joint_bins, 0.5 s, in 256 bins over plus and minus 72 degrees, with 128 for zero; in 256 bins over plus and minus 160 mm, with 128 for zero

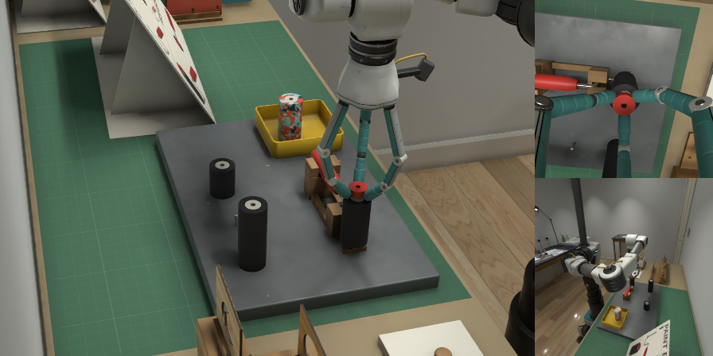R joints 101 25 -79 111 -82 102 -159, 404 4 131, 0 -1 -100, 42 91 -1, 21, tips 0 -17 199, 15 8 199, -14 9 200. Torso joints 269. Camera 825 937 831, -25 -79 -56, -96 28 2

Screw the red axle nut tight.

132 130 123 128 131 123 230 10 128 128 128 127 127 127 129 127 127 129
